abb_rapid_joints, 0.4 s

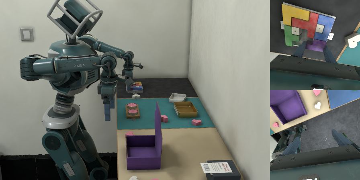R joints 33 117 -23 108 115 -95 6, 291 -497 301, 0 0 -100, 0 -100 0, 110. L joints 101 108 -120 114 -101 74 16, 264 507 35, 1 0 -100, 13 -99 0, 58. Torso joints 438. Base. Camera 511 -1891 929, -8 93 -36, 100 9 0
T_ROB_R: MoveAbsJ [32.9,117.0,-22.8,107.5,115.3,-94.9,5.8], vmax, fine, tool0;
T_ROB_R: g_MoveTo 110.0;
T_ROB_L: MoveAbsJ [101.1,107.7,-119.5,113.7,-101.1,73.9,16.1], vmax, fine, tool0;
T_ROB_L: g_MoveTo 58.3;
Set_torso [437.6];
Set_base [0.0,0.0,0.0];

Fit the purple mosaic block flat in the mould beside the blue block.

T_ROB_L: MoveAbsJ [101.1,107.7,-119.6,113.8,-101.2,73.8,16.2], vmax, fine, tool0;
T_ROB_L: g_MoveTo 73.3;
Set_base [0.1,-0.2,0.0];
